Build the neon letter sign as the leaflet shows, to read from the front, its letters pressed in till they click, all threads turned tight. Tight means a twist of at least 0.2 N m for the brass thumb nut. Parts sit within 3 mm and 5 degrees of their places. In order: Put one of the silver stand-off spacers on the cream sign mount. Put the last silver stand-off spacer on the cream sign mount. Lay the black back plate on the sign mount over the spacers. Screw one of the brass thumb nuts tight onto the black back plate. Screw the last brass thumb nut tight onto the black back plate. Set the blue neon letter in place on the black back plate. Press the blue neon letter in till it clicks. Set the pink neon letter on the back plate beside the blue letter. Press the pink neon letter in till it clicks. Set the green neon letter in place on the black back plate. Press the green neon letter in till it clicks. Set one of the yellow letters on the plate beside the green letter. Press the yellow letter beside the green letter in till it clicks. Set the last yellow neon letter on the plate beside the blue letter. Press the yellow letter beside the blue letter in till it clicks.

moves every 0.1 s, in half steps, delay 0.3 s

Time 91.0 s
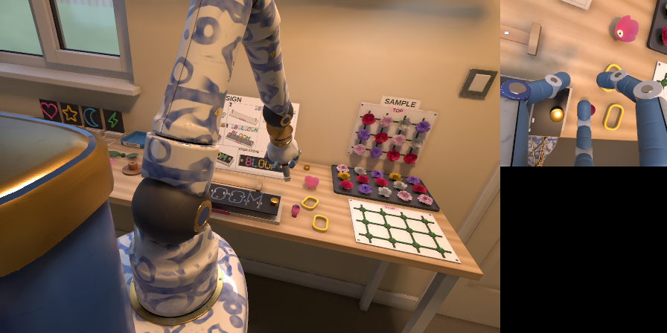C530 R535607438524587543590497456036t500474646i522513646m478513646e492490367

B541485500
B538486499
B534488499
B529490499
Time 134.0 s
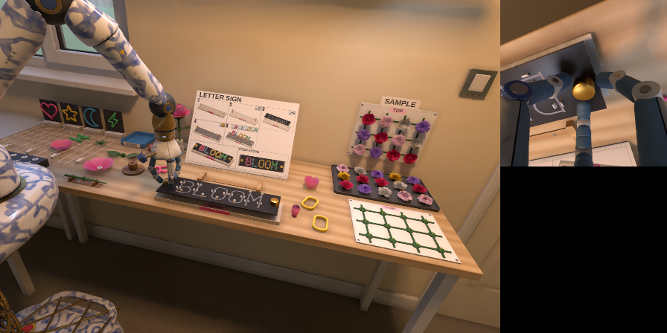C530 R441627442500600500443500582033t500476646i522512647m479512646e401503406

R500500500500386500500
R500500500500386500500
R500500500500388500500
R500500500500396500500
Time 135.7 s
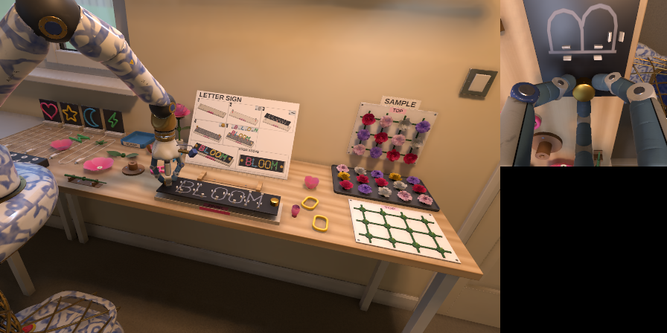C530 R441627442500600500433500426024t500480647i517509647m482511647e410509391

hold
R499498498500502500500
R499498498500512500500t500511495
R500498500500528500500
R500498500500562500500i487494493m514490492
R500498500500592500500
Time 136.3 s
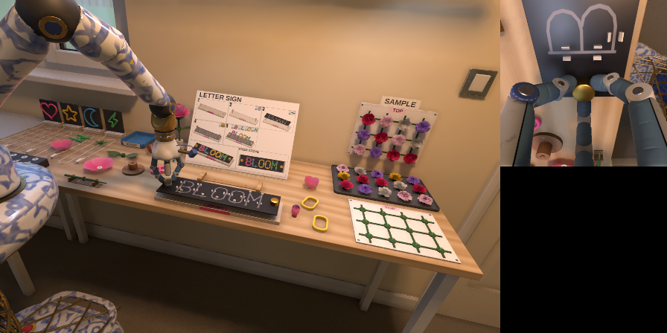C530 R441627442500600500431500427020t500482646i516508646m484510646e410509391

R500498500500606500500t500512495i485494493m514489492
R500498500500610500500t500513494i483493491m516488490
R500498500500610500500t500515493i481492490m518487489
R499498503500610500500i480491489m519486488
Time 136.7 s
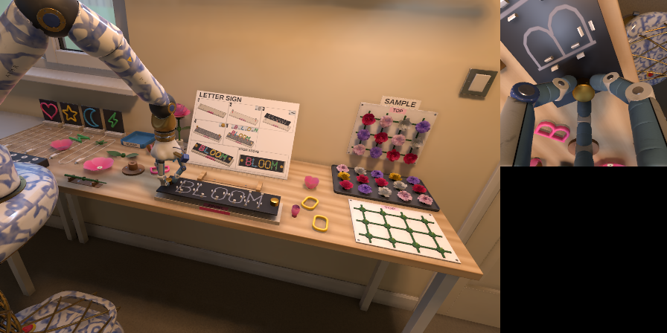C530 R441627442499600500404499472020t500482646i516508646m484510646e408507394

R499498503500610500500
R501498502500610500500i479492488
R501498502500608500500
R501498502500608500500
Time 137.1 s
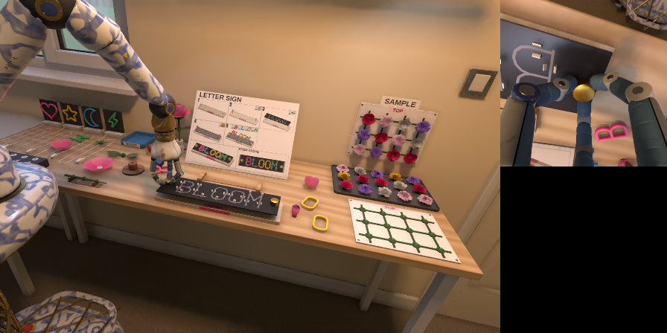C530 R441627442499600500415500552020t500483646i516508646m484510646e403504401

R501498502500610500500
R501498502500610500500
R501498502500610500500
R501498502500610500500
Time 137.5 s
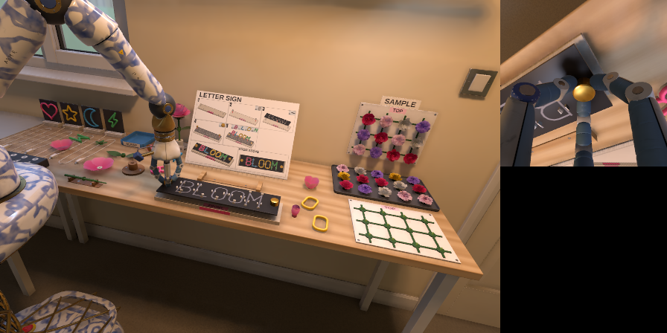C530 R441627442499600500481500598020t500483646i516508646m484509646e400503408

R501498502500610500500
R501498502500610500500t500515492i479493488
R503498501500610500500
R503498501500608500500
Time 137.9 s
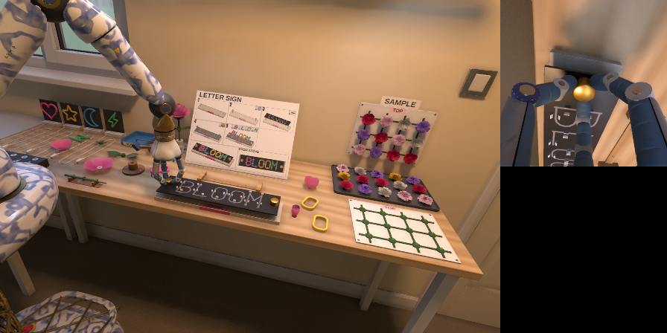C530 R440627442499600500560501580020t500483646i516508646m484509646e396502415

R501498502500608500500
R500498500500610500500i480493489
R500498500500610500500
R500498500500610500500
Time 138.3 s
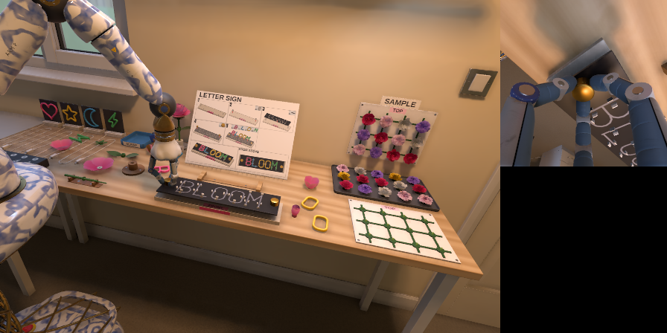C530 R441627442499600500599501510020t500482646i515508646m483509646e392503421

R500498500500610500500
R500498500500604500500
R498498501500582500500
R498498501500556500500e492502509
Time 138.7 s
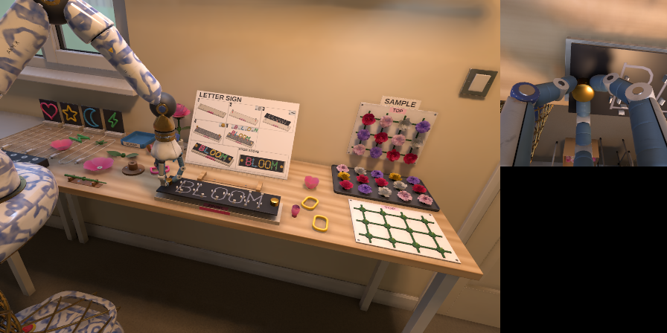C530 R441627442499600500574500433020t500483646i515508646m483509646e388504428

R498498501500544500500
R500498500500542500500
R500498500500542500500
R498498501500540500500
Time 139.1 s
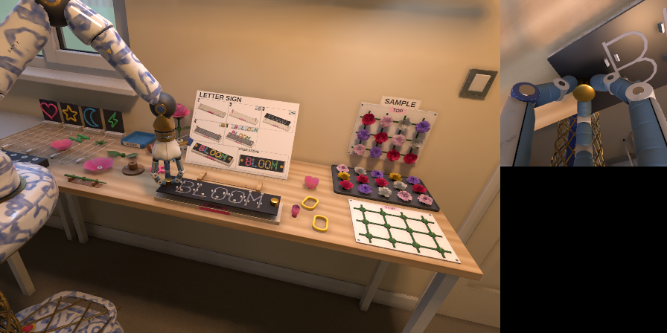C530 R441627442499600500528500404020t500483646i516508646m484510646e385506432

R498498501500532500500
R498498501500520500500i478494489m517484488
R500498500500514500500
R500498500500514500500
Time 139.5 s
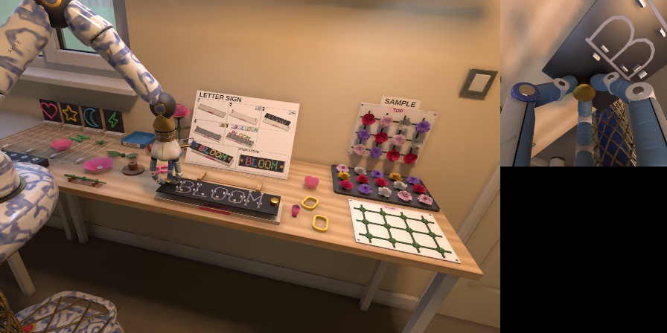C530 R441627442499600500497500400020t500483646i516508646m485511646e384507435

R498498501500514500500
R498498501500514500500
R498498501500514500500
R498498501500514500500
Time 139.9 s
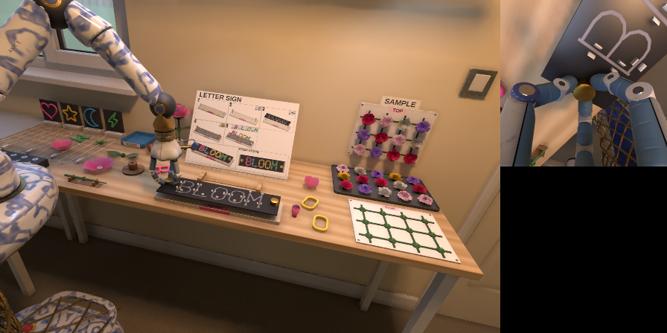C530 R441627442499600499487499401019t500483646i516508646m485511646e383507436

R498498501500516500500i477496488m516483488
R500500500500496500500
hold
hold
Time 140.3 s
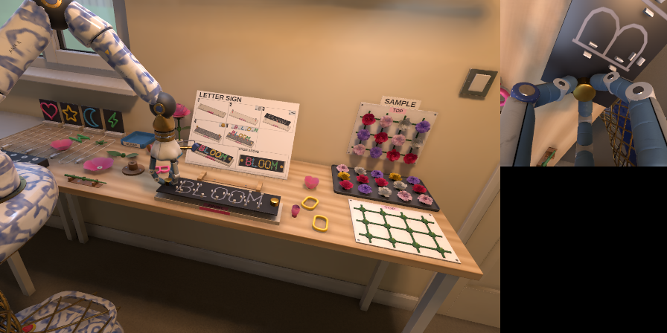C530 R441627442499600499475499403019t500483646i516508646m485511646e383508437

hold
hold
R498496501500518500500t500517492i475493486m519481486
R498494501502538499500t500519490i472492484m521480484
R498494501503546501500i472491483m521480483
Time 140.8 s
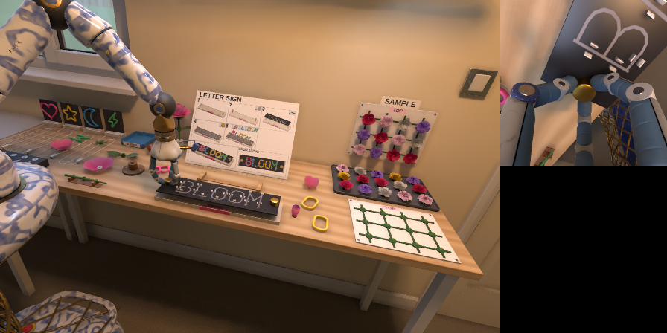C530 R441627442499600499479499402019t500483646i516509646m485510646e383508437

R498494501501546502500
R498494501500546500500i471492483
R498494501500546500500
R498494501500546500500
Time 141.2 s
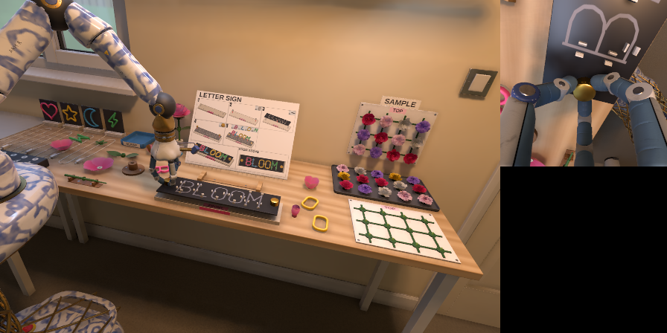C530 R441627442499600500458500409019t500483646i516508646m485510646e382508438

R498494501500544500500
R498494501500534500500i470495483m519477484
R498494501500524500500
R498494501500518500500i468497482m517476483
